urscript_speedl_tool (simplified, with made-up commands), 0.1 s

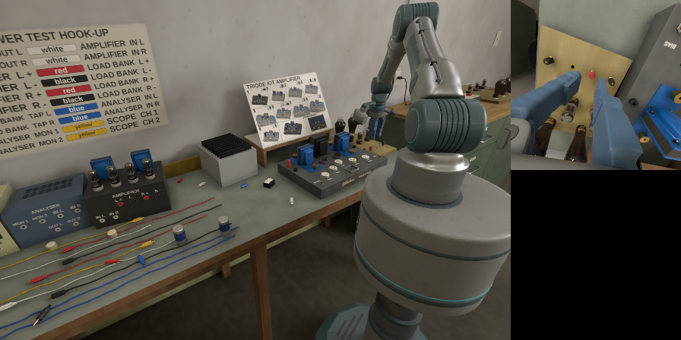R 549 512 1193, 0 100 0, -85 0 -53, 26. Base. Camera 589, -3 49 87, 100 7 0

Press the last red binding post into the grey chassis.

speedl(in_tool([0.002, -0.003, 0.079, 0.00, 0.00, 0.00]), a=5)
rq_move(182)
set_base([0.000, 0.000, 0.00])
